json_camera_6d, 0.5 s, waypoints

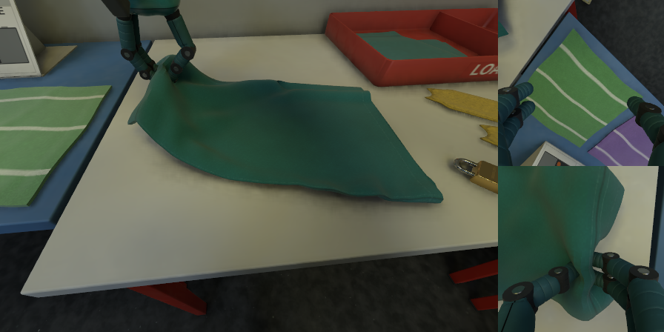R -138 -155 342, -4 61 79, -100 -2 -3, 3, tips 0 -8 142, 12 11 145, -12 12 145. L -376 -133 125, 1 64 76, -71 54 -45, 105, tips 0 62 146, 12 -61 147, -12 -61 147. Base. Head -16 50. Camera 1039, 0 -64 -77
{"right": {"position": [-0.138, -0.155, 0.342], "rotation": [0.004, 0.790, -0.613, -0.999, -0.019, -0.030], "gripper": 0.003, "thumb": [0.000, -0.008, 0.142], "index": [0.012, 0.011, 0.145], "middle": [-0.012, 0.012, 0.145]}, "left": {"position": [-0.376, -0.133, 0.125], "rotation": [0.700, 0.541, -0.465, -0.714, 0.540, -0.445], "gripper": 0.105, "thumb": [0.000, 0.062, 0.146], "index": [0.012, -0.061, 0.147], "middle": [-0.012, -0.061, 0.147]}, "base": [0.000, 0.000, 0.000], "head": [-0.278, 0.874]}

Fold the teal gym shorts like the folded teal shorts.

{"right": {"position": [-0.140, -0.176, 0.309], "rotation": [0.000, 0.788, -0.616, -0.993, -0.071, -0.092], "gripper": 0.000, "thumb": [0.000, 0.015, 0.128], "index": [0.012, -0.010, 0.134], "middle": [-0.012, -0.009, 0.135]}, "left": {"position": [-0.377, -0.132, 0.126], "rotation": [0.700, 0.541, -0.466, -0.714, 0.540, -0.446], "gripper": 0.105, "thumb": [0.000, 0.062, 0.146], "index": [0.012, -0.060, 0.147], "middle": [-0.012, -0.060, 0.147]}, "base": [0.000, 0.000, 0.000], "head": [-0.276, 0.872]}
